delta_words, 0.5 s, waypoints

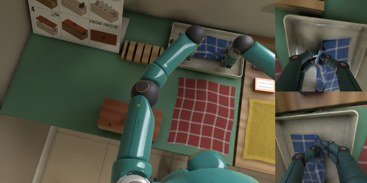R 381 1089 505, 5 98 22, -21 22 -95, 0, tips 0 -7 146, 12 6 147, -12 7 148. L 211 1088 544, 5 98 21, 20 -21 96, 0, tips 0 3 144, 12 -10 145, -12 -8 147. Base. Camera 1121, -1 95 31, 100 1 0

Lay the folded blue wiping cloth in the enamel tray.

R left 4 up 10 near 18 open 18t500489499i500510499m500509498 L left 4 up 11 near 18 open 17t500515501i500494502m500492500 B500500500
